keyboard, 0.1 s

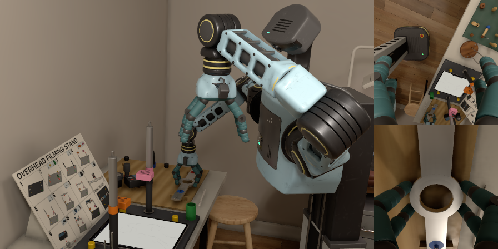R 30 789 1758, 0 100 0, 97 0 -26, 62, tips 19 -38 131, 19 40 131, -19 39 131, -19 -38 131. L 69 308 939, 0 100 0, -99 0 -11, 112, tips 19 66 131, 19 -66 131, -19 -66 131, -19 66 131. Base. Camera 820, 1 29 96, 100 -4 0

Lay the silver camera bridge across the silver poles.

R> r1 x18 thumb 0 18 -6 index 0 -27 -12 middle 0 -27 -12 ring 0 26 -12
